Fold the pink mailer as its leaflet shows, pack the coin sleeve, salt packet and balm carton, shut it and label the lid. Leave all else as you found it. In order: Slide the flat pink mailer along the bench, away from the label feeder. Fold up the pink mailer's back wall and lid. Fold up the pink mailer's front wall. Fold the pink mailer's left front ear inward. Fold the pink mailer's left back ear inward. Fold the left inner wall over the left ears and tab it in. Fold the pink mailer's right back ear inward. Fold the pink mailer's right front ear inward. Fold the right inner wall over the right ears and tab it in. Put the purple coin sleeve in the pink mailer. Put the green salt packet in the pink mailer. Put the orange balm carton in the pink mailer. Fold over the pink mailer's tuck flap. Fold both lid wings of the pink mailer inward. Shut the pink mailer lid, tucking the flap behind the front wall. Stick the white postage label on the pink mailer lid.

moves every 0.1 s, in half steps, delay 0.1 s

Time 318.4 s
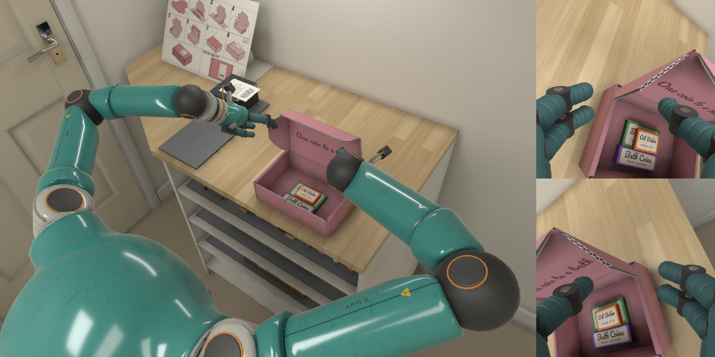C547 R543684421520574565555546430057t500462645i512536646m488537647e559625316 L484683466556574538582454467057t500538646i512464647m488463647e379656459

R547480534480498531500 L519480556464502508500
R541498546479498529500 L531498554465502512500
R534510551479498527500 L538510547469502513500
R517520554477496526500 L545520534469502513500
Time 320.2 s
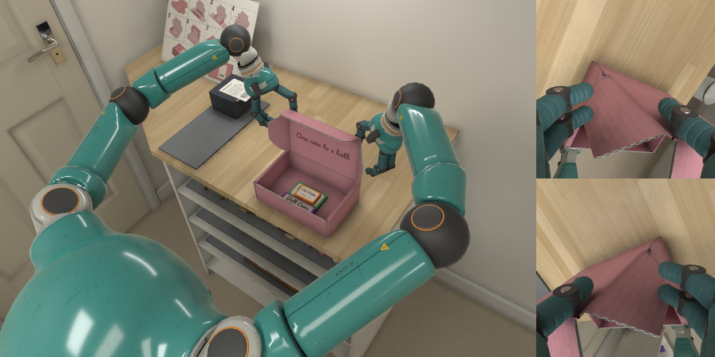C547 R548686437474591534539542418057t500462645i512536646m488537647e555634343 L498686475539591485590459486057t500538646i512464647m488463647e408657459

R500500500
hold
R496500501 L505500495
R487500506498502500500 L513500482
R473502503503500492500 L516502468507502497500
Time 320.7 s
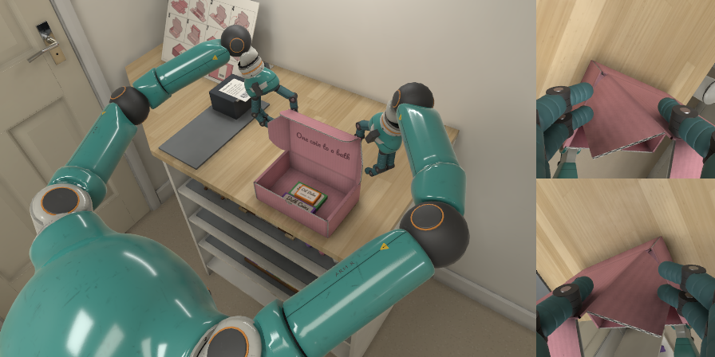C547 R548686438474591534539542418057t500462645i512536646m488537647e555634343 L499686474539591485590459486057t500538646i512464647m488463647e408657459

R458508495511496484500e500470476 L509506457519506493500
R451512488516494478500e503470468 L503510450526506492500
R452514486516494480500e505480470 L499514449524506490500m500501500
R460518487517494483500e505484472 L498518455520508489500
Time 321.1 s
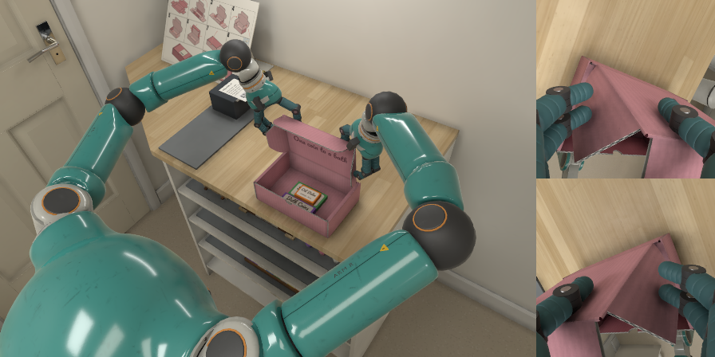C547 R539688437485590541546543422058t500462645i512536646m488538647e555629340 L500687465543590497588457477058t500538646i512464647m488461646e405658460

R466520486517492485500m500498500 L497520461518508489500m500503500
R470524485515492486500 L496526465516510489500
R474528483514492488500m500497500 L493530470516510489500m500504500
R482530487514490492500 L494532479512510490500t500500499
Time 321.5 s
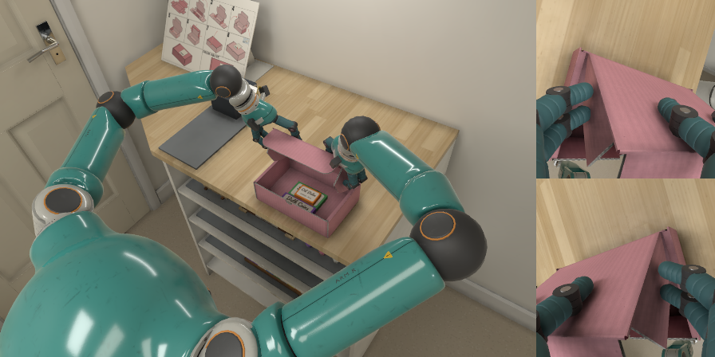C547 R532693434493586550555545430058t500462645i512536646m488539647e556626334 L499692457551586506582454466058t500538646i512464647m488461646e398661461

R490532490511490496500 L494530487508510491500
R495530495509490495500m500496500 L497530493505510493500m500504501e476512500
R496528497509492495500 L499528496507508493500m500504500
R498526498511494496500 L498526498508508491500
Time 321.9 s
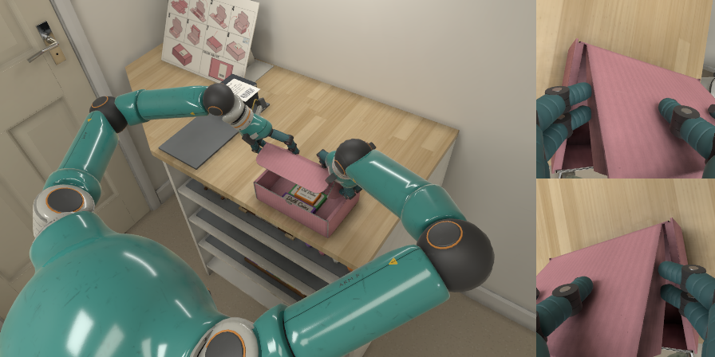C547 R530698432493582557563548439058t500462645i512536646m488538647e557628331 L498698455557582508576452457059t500538645i512463647m488462647e392664461

R500524498511494494500m500496500 L498524500508508491500m500504500
R500520498509494493500m500496500 L500522502508506491500t500499501m500504500
R502518498509494495500m500496500 L499518504507504493500
R504514499507496497500e503504496 L497516504503500494500
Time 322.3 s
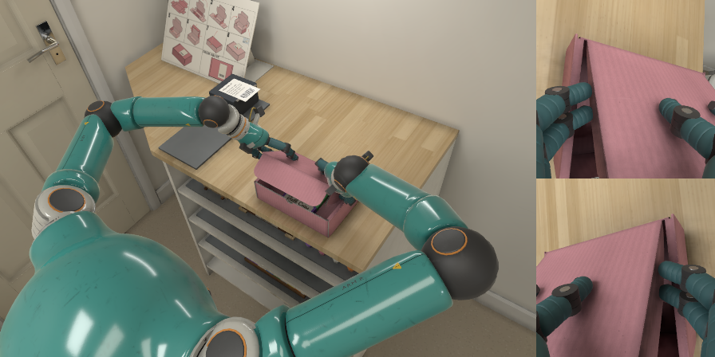C547 R530703431493578562567550445058t500462645i512536646m488537647e559630329 L497702454562578510571450451058t500539645i512463647m488464647e388667460

L497512506493490495500
L497508506489486496500t500498500
Rt500502500 Lm500502500
Rm500499500 L500504500m500501500
